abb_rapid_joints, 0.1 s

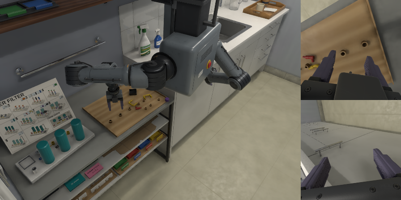R joints -55 -3 29 118 34 -48 -47, 19 -593 66, -4 -71 -70, -2 70 -71, 94. L joints 87 29 -116 110 -65 -12 -58, 388 133 129, 0 0 -100, 73 68 0, 65. Torso joints 505. Base. Camera -387 925 1118, 41 -64 -65, -84 -54 0
T_ROB_R: MoveAbsJ [-55.4,-3.3,29.2,118.5,34.2,-48.1,-46.8], vmax, fine, tool0;
T_ROB_R: g_MoveTo 94.0;
T_ROB_L: MoveAbsJ [86.9,29.0,-115.9,110.3,-65.0,-11.8,-57.8], vmax, fine, tool0;
T_ROB_L: g_MoveTo 65.4;
Set_torso [505.0];
Set_base [0.0,0.0,0.0];

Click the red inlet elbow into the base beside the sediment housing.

T_ROB_R: MoveAbsJ [-55.5,-3.2,29.3,118.5,34.0,-48.1,-46.6], vmax, fine, tool0;
T_ROB_L: MoveAbsJ [83.4,20.9,-114.4,106.6,-65.9,-13.4,-50.4], vmax, fine, tool0;
T_ROB_L: g_MoveTo 61.4;
Set_base [0.1,0.0,0.0];
